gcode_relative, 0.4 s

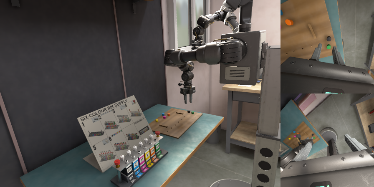R 420 -281 430, 0 0 -100, -42 -91 0, 110. L 423 -53 105, -1 1 -100, -53 -85 0, 35. Base. Camera -133 1209 606, 61 -74 -28, -78 -61 -10

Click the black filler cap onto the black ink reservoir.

T2 G91 G1 X-0.1 Y-7.4 Z-37.0 A-0.3 B-0.1 C-0.9 S35.3
